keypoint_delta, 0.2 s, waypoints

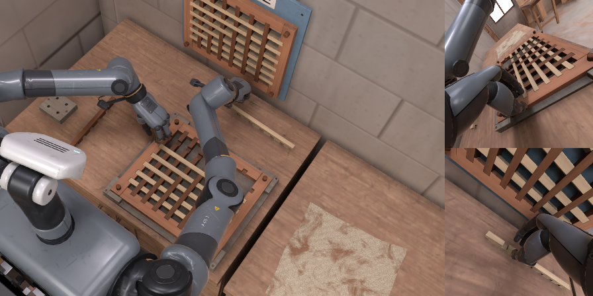R 125 1344 918, 3 100 3, 60 -4 80, 17, tips 17 30 123, 25 63 124, 6 64 124, -13 40 66. L -110 1322 773, 5 100 -5, -84 7 54, 18, tips 17 -29 124, 25 -64 125, 6 -64 125, -13 -40 66. Base. Camera 2264, 6 87 49, 100 -7 0

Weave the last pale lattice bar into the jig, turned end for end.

R501505499498501499504500506t500500500i500500500m500500500r500500500 L449500519499500501500501501t500500500i500500500m500500500r500500500 B500500500
